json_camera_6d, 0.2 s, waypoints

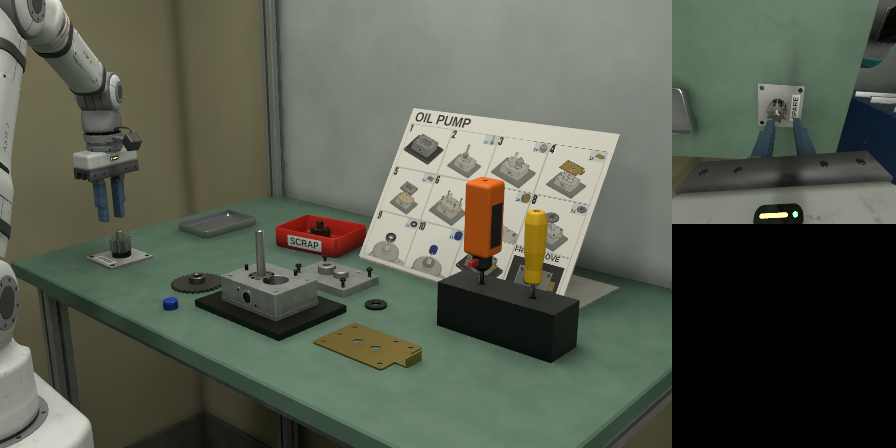R -418 -21 1486, 2 96 28, -57 24 -78, 25. Camera 491, -2 -96 -29
{"arm": {"position": [-0.418, -0.021, 1.486], "rotation": [0.818, 0.149, -0.555, -0.574, 0.243, -0.782], "gripper": 0.025}}

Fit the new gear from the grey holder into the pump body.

{"arm": {"position": [-0.411, -0.011, 1.495], "rotation": [0.760, 0.172, -0.627, -0.650, 0.228, -0.725], "gripper": 0.025}}
